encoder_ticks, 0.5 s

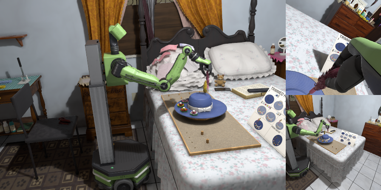R joints 63 15 88 -104 10, 673 -305 338, 17 -6 -98, 92 -34 18, 5, tips 16 32 124, 16 60 124, 6 45 63, -11 43 55. Torso joints 534. Base. Camera 60 -1944 872, 9 93 -36, 99 -12 -7
2763,2224,3047,861,2157,5,16,32,124,16,60,124,6,45,63,-11,43,55,534,0,0,2048

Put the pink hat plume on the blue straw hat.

2709,2095,3177,791,2081,0,16,39,122,17,53,123,6,45,63,-10,43,56,534,0,0,2048
